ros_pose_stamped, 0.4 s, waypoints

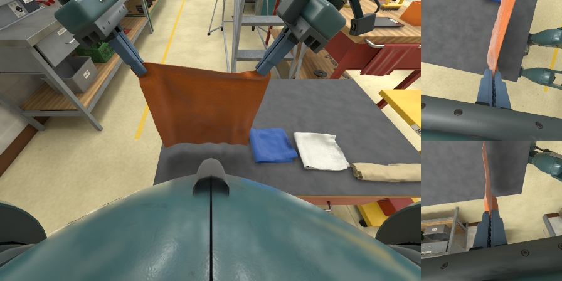R 411 -108 1124, 0 47 -88, -100 -9 -4, 2. L 415 148 1122, 1 -37 -93, -100 -1 0, 2. Base. Head 0 54. Camera 102 0 1298, 58 0 -81, 0 -100 0
right_pose: {position: {x: 0.4113, y: -0.1078, z: 1.1242}, orientation: {x: -0.718, y: 0.652, z: 0.165, w: 0.180}}
right_gripper: {position: 0.0019}
left_pose: {position: {x: 0.4153, y: 0.1480, z: 1.1224}, orientation: {x: 0.698, y: -0.691, z: 0.136, w: 0.131}}
left_gripper: {position: 0.0019}
base: {forward: 0.0000, left: 0.0000, turn_left: 0.000}
head: {pan: 0.001, tilt: 0.950}

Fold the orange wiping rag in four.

right_pose: {position: {x: 0.3913, y: -0.1074, z: 1.1209}, orientation: {x: -0.714, y: 0.655, z: 0.171, w: 0.181}}
right_gripper: {position: 0.0000}
left_pose: {position: {x: 0.3951, y: 0.1479, z: 1.1213}, orientation: {x: 0.697, y: -0.691, z: 0.136, w: 0.132}}
left_gripper: {position: 0.0000}
base: {forward: 0.0000, left: -0.0002, turn_left: 0.000}
